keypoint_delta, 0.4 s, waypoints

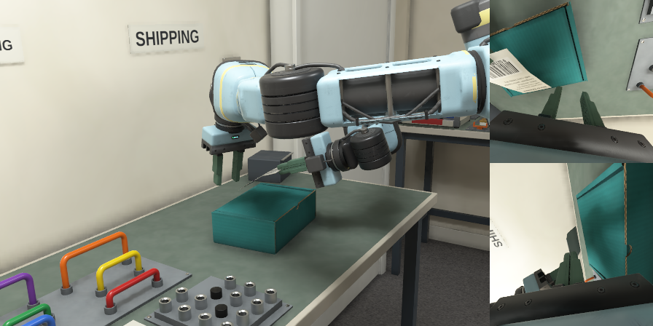R 78 307 1098, -83 30 47, 26 95 -15, 0. L -52 315 1069, -11 98 18, -85 0 -53, 36. Base. Camera 1265, -1 26 97, 100 4 0

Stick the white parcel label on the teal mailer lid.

R501547496499495499501504497 L525511539 B500500500
